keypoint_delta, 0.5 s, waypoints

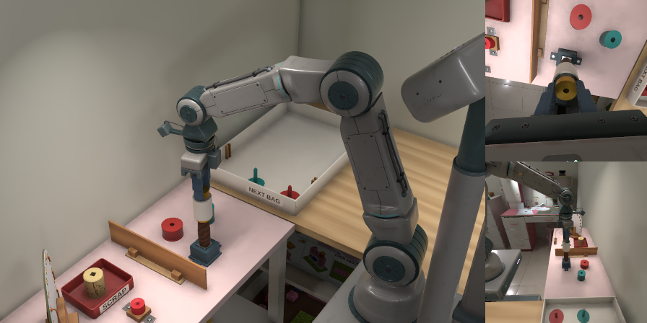R -99 899 1165, 0 100 0, 33 0 94, 31. Camera 1108, 0 58 82, 100 1 0

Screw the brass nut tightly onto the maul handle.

R500500499498500512501500489
